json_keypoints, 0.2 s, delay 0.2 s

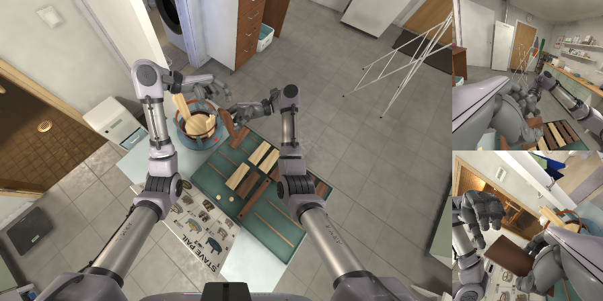R 528 -16 326, -75 65 -9, 64 70 -31, 44, tips 14 17 124, 23 76 125, 5 76 125, -12 43 56, -28 39 51. L 543 16 421, -48 -62 -62, -76 65 -7, 50, tips 15 -14 124, 23 -80 125, 5 -80 125, -11 -40 66, -27 -38 59. Base. Head 0 69. Camera 216 0 856, 36 0 -93, 0 -100 0
{"right": {"points": [618.6, -93.7, 336.7, 507.7, -38.0, 335.9, 548.8, 6.9, 316.2], "thumb": [14.5, 17.4, 124.4], "index": [23.1, 76.4, 125.3], "middle": [5.0, 76.3, 125.2], "ring": [-11.7, 42.5, 55.8], "little": [-27.6, 39.5, 51.2]}, "left": {"points": [600.3, 91.1, 495.8, 516.5, 39.1, 419.0, 569.8, -6.6, 424.0], "thumb": [14.8, -14.2, 124.3], "index": [23.5, -79.6, 125.0], "middle": [5.0, -79.6, 125.2], "ring": [-11.3, -40.4, 65.8], "little": [-27.0, -37.5, 59.1]}, "base": [0.0, 0.0, 0.000], "head": [0.001, 1.200]}

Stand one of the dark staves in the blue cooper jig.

{"right": {"points": [618.8, -93.8, 336.1, 512.8, -32.6, 333.5, 544.0, 1.6, 318.8], "thumb": [16.2, 32.3, 122.2], "index": [22.1, 68.3, 124.2], "middle": [5.0, 69.7, 123.9], "ring": [-11.5, 41.8, 56.3], "little": [-27.2, 38.8, 51.4]}, "left": {"points": [601.3, 90.5, 492.0, 517.3, 38.3, 415.6, 570.3, -7.2, 420.4], "thumb": [14.9, -14.2, 124.3], "index": [23.5, -79.7, 125.0], "ring": [-11.5, -40.3, 65.9], "little": [-27.1, -37.5, 59.2]}, "base": [-0.1, 0.1, 0.000]}
